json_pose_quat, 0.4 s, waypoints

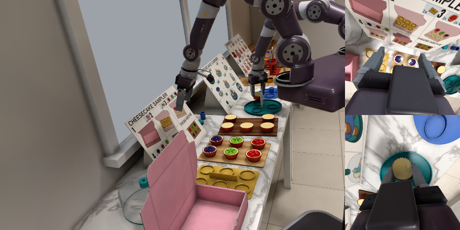R 558 -143 74, 13 -6 -99, -41 -91 0, 49. L 396 448 261, 27 20 -94, 61 -79 0, 94. Base. Camera -563 995 686, 82 -42 -39, -51 -84 -17
{"right": {"position": [0.558, -0.143, 0.074], "rotation": [0.017, 0.975, -0.210, 0.073], "gripper": 0.049}, "left": {"position": [0.396, 0.448, 0.261], "rotation": [0.053, -0.933, -0.318, -0.161], "gripper": 0.094}, "base": [0.000, 0.000, 0.000]}

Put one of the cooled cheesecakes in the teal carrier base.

{"right": {"position": [0.549, -0.138, 0.057], "rotation": [0.017, 0.975, -0.209, 0.073], "gripper": 0.048}, "left": {"position": [0.396, 0.448, 0.262]}}
